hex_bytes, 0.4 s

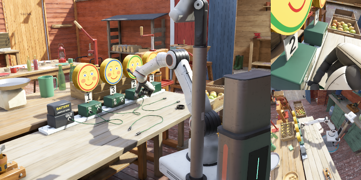R 10 565 1925, -35 89 30, 66 1 75, 0, tips 25 51 155, 26 77 157, 9 63 91, -15 60 81, -31 59 73. Base. Camera 609, -1 26 97, 100 3 0

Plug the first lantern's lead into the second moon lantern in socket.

85D7EE8257CF80C837FFF8008008008008008008008008007FF80A7E68008008007FC800800
